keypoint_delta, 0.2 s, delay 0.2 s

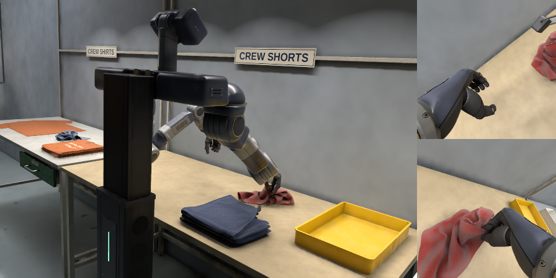R 316 545 1550, 0 100 0, 99 0 15, 0, tips 14 41 125, 21 54 127, 3 52 126, -13 47 122, -28 48 109. L 42 409 1714, 0 100 0, -69 0 -72, 47, tips 15 -16 124, 21 -78 125, 4 -78 125, -12 -78 122, -28 -80 109. Base. Camera 612, 1 20 98, 100 -6 0

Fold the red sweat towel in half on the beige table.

R491464499499500497498500500t507540478i497476489m501488493r500500500l500500500 L500500500497500497503500503t500501500i500499501r500500500l500500500 B500500500
